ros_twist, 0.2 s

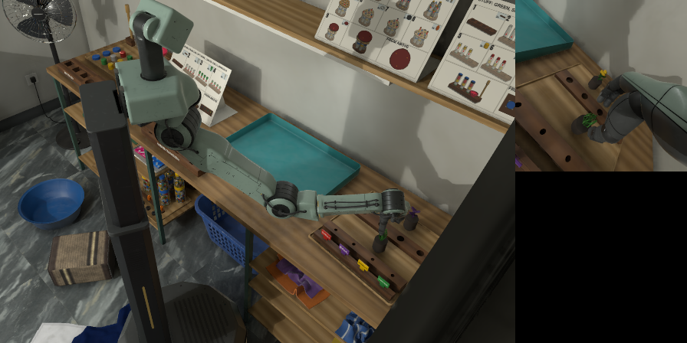R 745 -243 153, 0 0 -100, 82 57 0, 60, tips 20 17 149, 30 96 150, 8 96 150, -14 48 79. Base. Camera -116 -1086 1400, 28 68 -68, 93 -36 3

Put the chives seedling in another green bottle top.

twist: {linear: {x: -0.003, y: -0.002, z: -0.106}, angular: {x: 0.00, y: 0.00, z: -0.02}}
gripper: {position: 0.060}
thumb: {thumb_x: 0.000, thumb_y: 0.000, thumb_z: 0.000}
index: {index_x: 0.000, index_y: 0.000, index_z: 0.000}
middle: {middle_x: 0.000, middle_y: 0.000, middle_z: 0.000}
ring: {ring_x: 0.000, ring_y: 0.000, ring_z: 0.000}
cmd_vel: {linear: {x: 0.000, y: 0.000}, angular: {z: 0.00}}
